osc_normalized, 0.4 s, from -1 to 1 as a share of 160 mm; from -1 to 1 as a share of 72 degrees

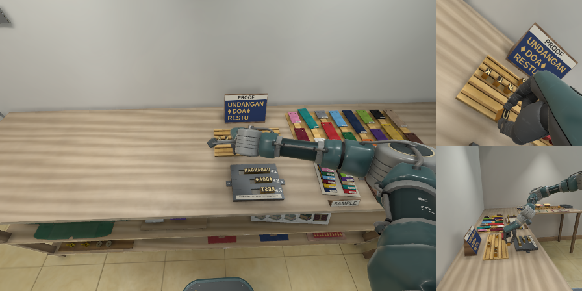R 577 -94 67, 9 0 -100, 100 -2 9, 5, tips 15 31 124, 16 60 125, 7 44 63, -10 41 57, -22 41 51. Base. Camera 130 -7 651, 62 -3 -78, -5 -100 0

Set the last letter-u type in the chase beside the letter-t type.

[-0.513, -0.216, 0.003, -0.003, -0.047, -0.001, 1.00, 0.000, 0.000, 0.000, 0.000, 0.000, 0.000, 0.000, 0.000, 0.000, -0.002, 0.008, -0.005, 0.000, 0.000, 0.000, 0.000, 0.000, 0.000]
